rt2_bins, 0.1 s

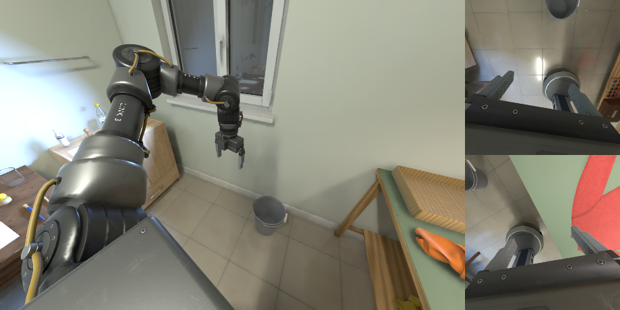R 499 -381 1022, 0 0 -100, 0 -100 0, 110. L 501 399 1022, 0 0 -100, 0 -100 0, 110. Base. Head 40 37. Camera 116 57 1439, 61 51 -61, 65 -76 0

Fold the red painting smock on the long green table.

0 128 128 128 128 128 128 0 128 128 128 128 128 128 0 138 128 116 128 128
